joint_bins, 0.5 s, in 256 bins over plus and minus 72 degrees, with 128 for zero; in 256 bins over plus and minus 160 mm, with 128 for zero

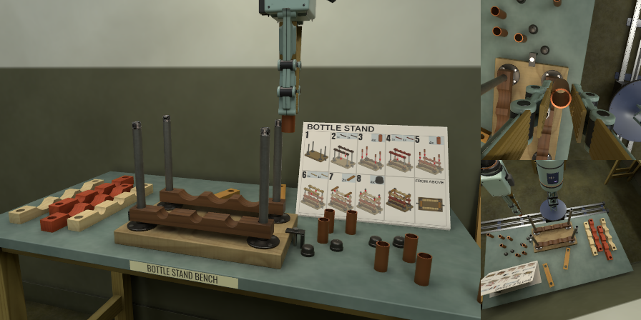R joints 27 31 111 0 38 63, 652 -323 359, 0 -1 -100, -100 0 0, 27. Torso joints 238. Base. Camera -90 -447 412, 93 28 -23, 29 -96 0

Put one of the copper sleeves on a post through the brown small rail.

121 126 127 128 131 135 25 128 128 128 128
